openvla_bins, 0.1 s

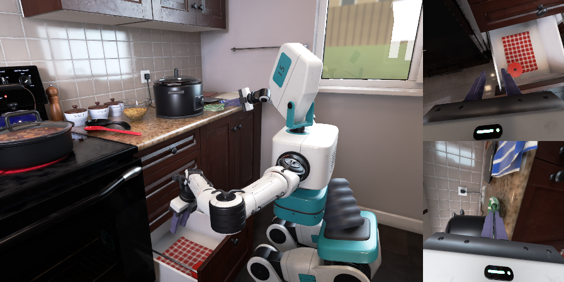R 84 -224 1608, -80 11 58, 25 96 16, 4. L -133 342 1059, -27 82 50, 60 -26 75, 45. Base. Camera 1226, -3 -95 -31

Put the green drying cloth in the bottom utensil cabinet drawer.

130 127 126 128 128 128 0 128 128 128 128 128 128 90 128 128 128
